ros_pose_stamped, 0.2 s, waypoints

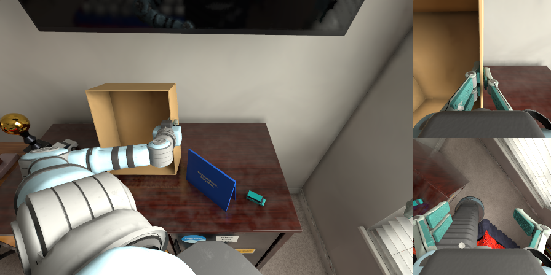R 553 -211 266, 0 0 -100, 0 -100 0, 120. L 378 527 241, 66 66 -36, 71 -70 0, 4. Camera 79 58 711, 50 49 -71, 70 -71 0
right_pose: {position: {x: 0.5534, y: -0.2111, z: 0.2660}, orientation: {x: 1.000, y: 0.000, z: 0.000, w: 0.001}}
right_gripper: {position: 0.1199}
left_pose: {position: {x: 0.3779, y: 0.5273, z: 0.2413}, orientation: {x: -0.761, y: -0.317, z: -0.523, w: 0.218}}
left_gripper: {position: 0.0038}

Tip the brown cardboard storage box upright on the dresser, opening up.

right_pose: {position: {x: 0.5529, y: -0.2119, z: 0.2661}, orientation: {x: 1.000, y: 0.000, z: 0.000, w: 0.000}}
left_pose: {position: {x: 0.3895, y: 0.5386, z: 0.2441}, orientation: {x: -0.800, y: -0.333, z: -0.461, w: 0.193}}
left_gripper: {position: 0.0000}
